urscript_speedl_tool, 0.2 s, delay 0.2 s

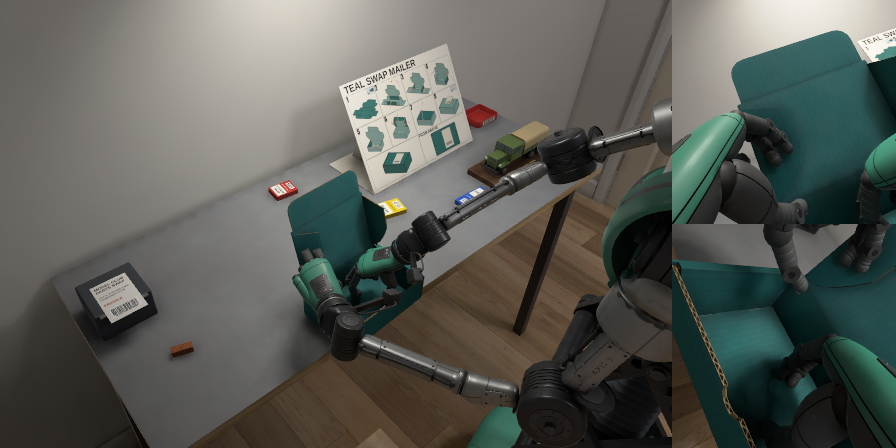R 80 902 805, 0 100 -1, -98 0 21, 43, tips 14 18 124, 23 77 125, 7 77 125, -10 40 64, -21 39 58. L -26 809 782, -5 70 72, 48 65 -60, 45, tips 15 -16 124, 25 -79 126, 6 -74 124, -10 -40 66, -21 -39 60. Base. Camera 919, 0 65 76, 100 0 0

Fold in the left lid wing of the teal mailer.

speedl(in_tool([0.000, 0.000, 0.000, 0.00, 0.00, 0.00]), a=5) # right
rq_move(138) # right
set_thumb([0.000, 0.000, 0.000]) # right
set_index([0.000, 0.000, 0.000]) # right
set_middle([0.000, 0.000, 0.000]) # right
set_ring([0.000, 0.000, 0.000]) # right
set_little([0.000, 0.000, 0.000]) # right
speedl(in_tool([0.021, 0.072, -0.073, -0.42, -0.13, -0.19]), a=5) # left
rq_move(127) # left
set_thumb([0.000, 0.000, 0.000]) # left
set_index([0.000, 0.000, 0.000]) # left
set_middle([0.002, -0.007, -0.002]) # left
set_ring([0.000, 0.000, 0.000]) # left
set_little([0.000, 0.000, 0.000]) # left
set_base([0.000, 0.000, 0.00])
